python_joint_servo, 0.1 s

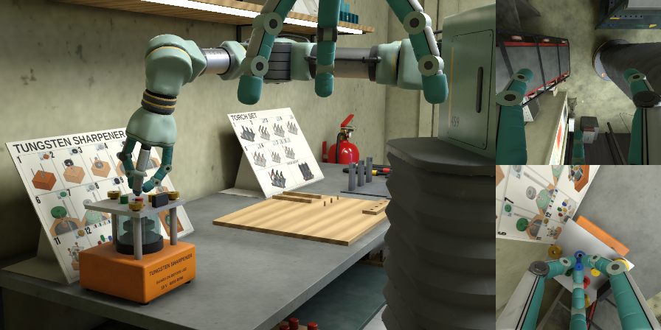R joints 93 30 -93 83 -138 104 49, 632 -199 192, 27 -15 -95, -84 44 -31, 9, tips 0 -12 146, 12 6 146, -11 6 146. L joints -10 125 28 117 -86 105 -86, 346 359 386, 0 0 -100, 0 -100 0, 142, tips 0 82 147, 71 -41 147, -71 -41 147. Torso joints 443. Base. Camera 411 849 397, 2 -99 -16, -100 -2 0
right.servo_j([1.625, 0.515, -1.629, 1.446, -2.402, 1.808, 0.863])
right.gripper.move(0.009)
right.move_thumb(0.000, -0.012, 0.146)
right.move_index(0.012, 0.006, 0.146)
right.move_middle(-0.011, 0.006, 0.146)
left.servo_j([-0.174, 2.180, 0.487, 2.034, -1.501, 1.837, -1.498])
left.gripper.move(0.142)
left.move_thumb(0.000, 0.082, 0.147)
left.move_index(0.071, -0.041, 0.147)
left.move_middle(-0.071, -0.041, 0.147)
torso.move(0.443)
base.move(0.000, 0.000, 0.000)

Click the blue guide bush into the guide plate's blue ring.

right.servo_j([1.627, 0.519, -1.629, 1.448, -2.401, 1.808, 0.861])
right.gripper.move(0.000)
right.move_thumb(0.000, -0.006, 0.143)
right.move_index(0.003, 0.001, 0.142)
right.move_middle(-0.003, 0.003, 0.143)
